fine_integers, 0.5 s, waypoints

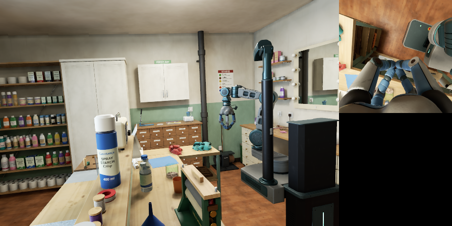R 406 128 288, 0 0 -100, -88 48 0, 7, tips 0 -13 157, 13 0 156, 0 14 156, -13 0 156. Base. Camera -902 854 564, 97 -21 -10, -22 -97 -6
40641,12787,28780,-16043,26989,-35,724,0,-1266,15660,1275,0,15616,0,1357,15634,-1350,0,15594,0,0,0

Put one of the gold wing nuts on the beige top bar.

40670,12751,28742,-16048,26976,-24,0,-100,45,14943,-527,-200,14514,-200,-753,14314,646,-300,14395,-11027,-1146,2132
